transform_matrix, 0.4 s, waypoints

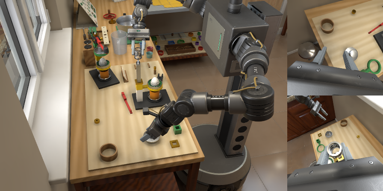R 538 20 343, 18 72 -67, 97 -24 0, 38. L 567 415 167, 47 -33 -82, -58 -82 0, 54. Base. Camera 701 1213 1046, -12 -76 -63, -99 17 -2
right matrix: 0.157 0.971 0.178 0.538 0.653 -0.237 0.720 0.020 0.741 0.003 -0.671 0.343; gripper: 0.038
left matrix: 0.669 -0.577 0.468 0.567 -0.475 -0.817 -0.327 0.415 0.571 -0.004 -0.821 0.167; gripper: 0.054
base: 0.000 0.000 0.000

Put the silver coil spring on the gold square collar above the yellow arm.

right matrix: 0.164 0.971 0.172 0.538 0.647 -0.237 0.724 0.020 0.745 -0.007 -0.667 0.257; gripper: 0.033
left matrix: 0.669 -0.577 0.468 0.567 -0.476 -0.817 -0.327 0.415 0.571 -0.004 -0.821 0.167
